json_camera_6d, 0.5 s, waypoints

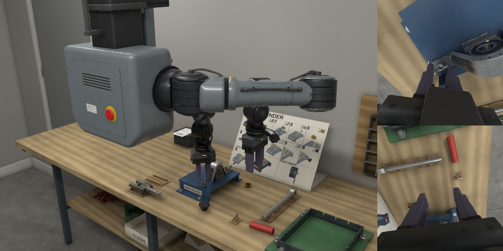R 239 145 1381, 3 94 34, -66 27 -70, 52. L 61 212 1573, 3 94 33, 98 -9 17, 27. Base. Camera 818, -3 -94 -34
{"right": {"position": [0.239, 0.145, 1.381], "rotation": [0.750, 0.203, -0.630, -0.661, 0.275, -0.698], "gripper": 0.052}, "left": {"position": [0.061, 0.212, 1.573], "rotation": [-0.191, -0.323, 0.927, 0.981, -0.094, 0.169], "gripper": 0.027}, "base": [0.000, 0.000, 0.000]}

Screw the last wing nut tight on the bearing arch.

{"right": {"position": [0.239, 0.146, 1.382], "rotation": [0.750, 0.202, -0.630, -0.661, 0.274, -0.699], "gripper": 0.052}, "left": {"position": [0.061, 0.213, 1.574], "rotation": [-0.981, -0.031, 0.190, 0.190, -0.335, 0.923], "gripper": 0.027}, "base": [0.000, 0.000, 0.000]}
